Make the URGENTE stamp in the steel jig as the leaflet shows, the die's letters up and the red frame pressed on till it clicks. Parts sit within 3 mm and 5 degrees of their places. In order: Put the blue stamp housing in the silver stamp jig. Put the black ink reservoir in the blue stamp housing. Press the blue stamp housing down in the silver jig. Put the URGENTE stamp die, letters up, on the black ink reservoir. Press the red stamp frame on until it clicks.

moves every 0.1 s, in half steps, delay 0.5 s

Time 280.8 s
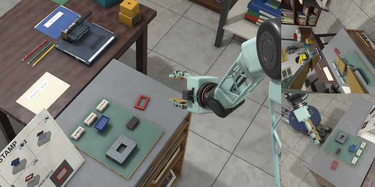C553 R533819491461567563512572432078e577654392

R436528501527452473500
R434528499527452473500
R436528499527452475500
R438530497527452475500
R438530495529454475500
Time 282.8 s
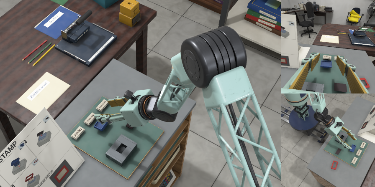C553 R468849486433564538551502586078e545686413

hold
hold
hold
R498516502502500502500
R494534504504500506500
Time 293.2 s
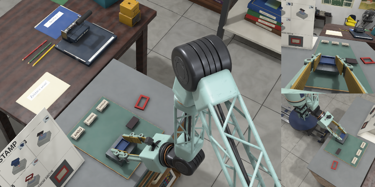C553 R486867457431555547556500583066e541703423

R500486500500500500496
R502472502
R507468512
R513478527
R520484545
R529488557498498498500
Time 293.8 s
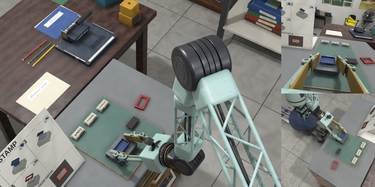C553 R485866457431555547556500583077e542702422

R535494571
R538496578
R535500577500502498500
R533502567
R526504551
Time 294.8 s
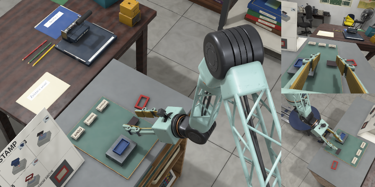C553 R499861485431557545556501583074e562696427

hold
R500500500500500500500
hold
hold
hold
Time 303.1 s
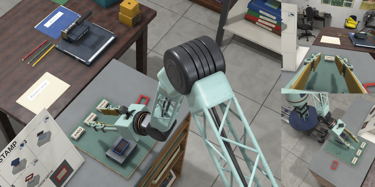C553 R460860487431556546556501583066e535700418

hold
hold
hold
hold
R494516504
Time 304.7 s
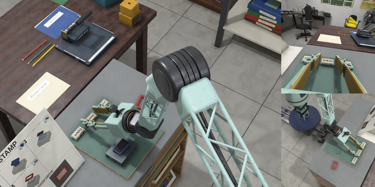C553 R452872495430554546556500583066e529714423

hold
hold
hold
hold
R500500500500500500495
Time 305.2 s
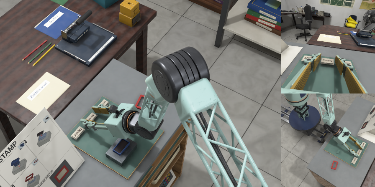C553 R452872495431554547556500583063e529715423

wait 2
R502484498
R506468492
R519456477
R534456462
R552462444
R563470431
R569480423
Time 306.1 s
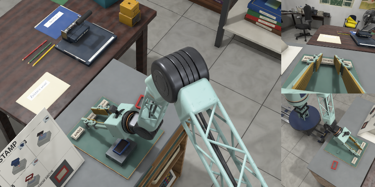C553 R452870495430554547557500582053e530712422

R571486421
R569492421
R565496425
R555500435
R544502448
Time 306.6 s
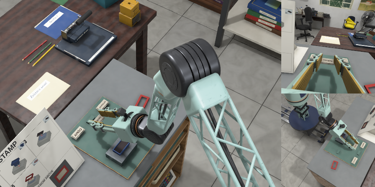C553 R464860481431554548557500582053e536698417

R532506463
R523506475
R513506487
R506504494
hold
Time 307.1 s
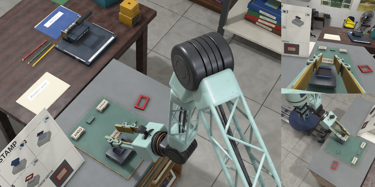C553 R481858462431554548557500582053e542695418

R500502498
hold
R500500500
hold
hold
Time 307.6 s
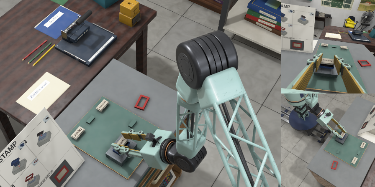C553 R486860457431554547556500583053e544696419

R500506500500500508500
R502512500503500516500
R502514500503500514500
R500510500
R502508500500500504500
R502506500500500502500
R502502500
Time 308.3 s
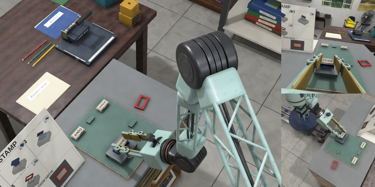C553 R486860457429552547557502582053e544700422

R502502500500500498500
R502504502500500492500
R498504500499500488500
R496502500497500488500
R496502500498500490500
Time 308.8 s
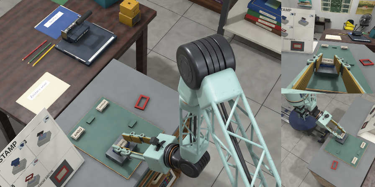C553 R486863457426548548556504583053e545705426

hold
hold
R500500500500502498500
hold
hold
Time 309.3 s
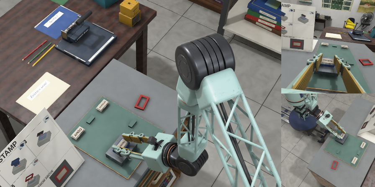C553 R486863457429553547556501583053e543700422

R500500500500500500533
hold
hold
hold
hold
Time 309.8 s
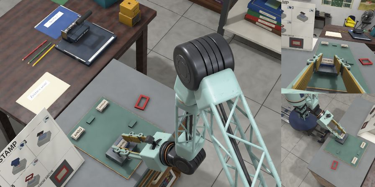C553 R486864457431555548557500582053e542699421

hold
hold
hold
R500484500
R502470504
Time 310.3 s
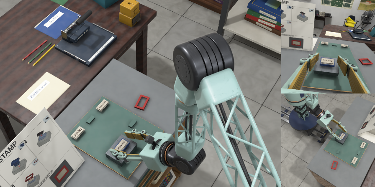C553 R486864457431555547557500582086e542699421

R509472520500498500500
R516488541500496500500
R525496563500494500500
R532498579500492500500
R538506592498490500500
R540510598498488500500
R542512600500488500500
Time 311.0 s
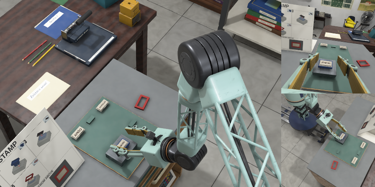C553 R488859461431555547556500583086e547695420

R542512600502488500500
R542514600502488500500
R540514600500490500500
R538516592500492500500
R534516583502496500500
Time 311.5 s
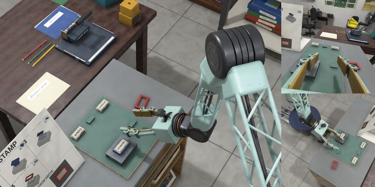C553 R497861486426555539547501588086e566698429

R527514567502498500500
R518512549
R509510532
R505506518
hold
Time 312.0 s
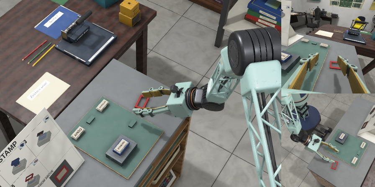C553 R509865513422555530537501593086e580710439

R500502502
hold
hold
hold
R492514502
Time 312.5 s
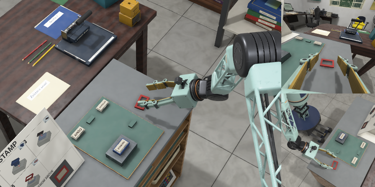C553 R511867519422555530537501593086e583715441

R484530505
R480544507500502500500
R484542509
R490536504
R494526502
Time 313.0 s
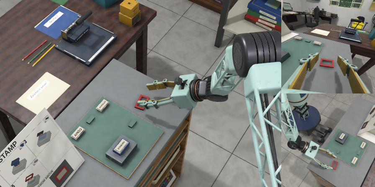C553 R510868519422555531538500593086e583715442

hold
R498504500
hold
hold
R500500500500500500474
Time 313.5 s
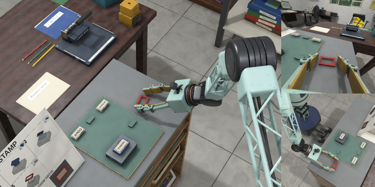C553 R507878521423555532538501592086e580725445

hold
hold
hold
hold
hold
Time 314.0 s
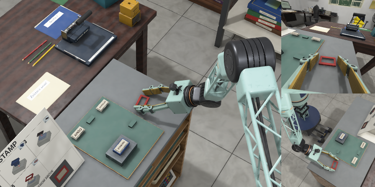C553 R506878521423555532538500592086e579725445

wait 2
R500484500
R498468494
R493456478500502498500
R486452463500504498500
R479454439500506500500
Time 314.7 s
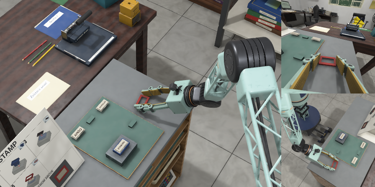C553 R506878521423555532538500592072e579725445

R475460423498508500500
R468468411498508500500
R466474405498508500500
R466482403500508502500
R468486403500508502500
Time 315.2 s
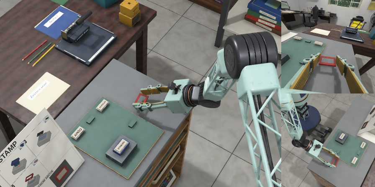C553 R503866511425555536543500590072e576712439

R466490401498508500500
R466492401498506500500
R468496407498506500500
R470500415498504502500
R475500429498502502500
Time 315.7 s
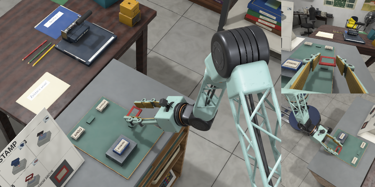C553 R496861488428555543551499586072e563699429

R480502445
R484504461500500502500
R489506474
R493506484
R498504490
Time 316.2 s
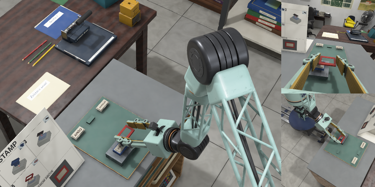C553 R488859464431555547556500583072e548695421

hold
hold
hold
hold
hold
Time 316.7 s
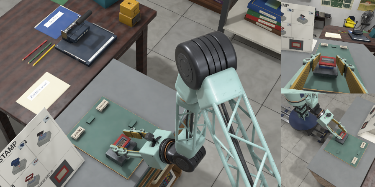C553 R486860457431554547557500582072e543696420

R496504504486500493500
R494506508475502489500
R498506508479502489500
R500506504490500492500
R500508502
R500508500
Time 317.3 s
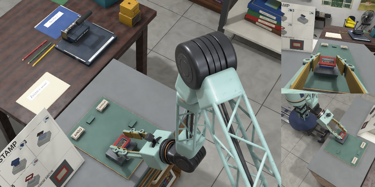C553 R486861457431555547557501582072e543695419

R502506496
R502504492
R502504492508500504500
R502506494514500507500
R502508494518500509500
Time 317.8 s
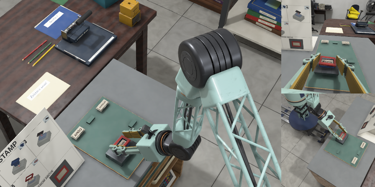C553 R485863459435564540557508582072e544691417

R502508496516500509500
R500508498510500508500
R500504502
hold
R500502502
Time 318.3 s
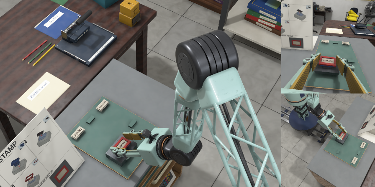C553 R485864457433560544557503582072e542697420

hold
hold
R500508500500500498500
R500514500498500498500
R498520500498500496500
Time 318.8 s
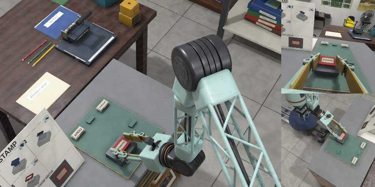C553 R485865457431554548557500582072e541702422

R498526500
R498530500496500494500
R500530502
hold
hold
R500512500498500496500
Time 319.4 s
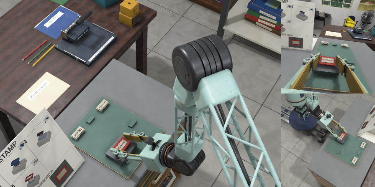C553 R485866457431554548557500582072e541702423

R500504500
R500498500500500498500
R500494500
R500492500
hold
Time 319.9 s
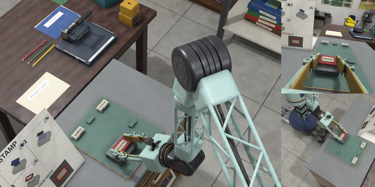C553 R485867457431554547557501582072e541703423

R500500500500500502500
hold
hold
R500500500500500500520
hold
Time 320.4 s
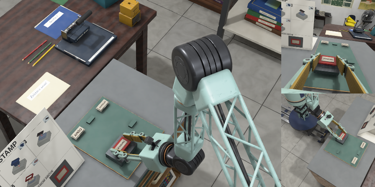C553 R485866457431555547557500582072e541701422

hold
hold
hold
hold
hold
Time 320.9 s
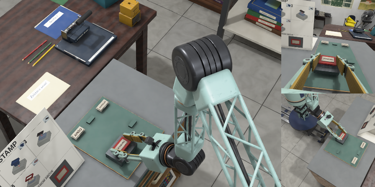C553 R485866457431555547557501582085e542702423

hold
R502480498
R506460496
R521442485
R533438479
R539438474
R539446474
R533458479
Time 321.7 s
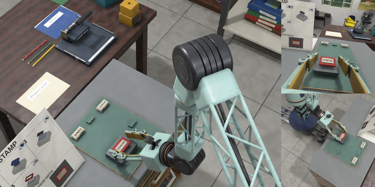C553 R486860457431554547557500582092e543698421

R521468485
R510484494
hold
hold
hold
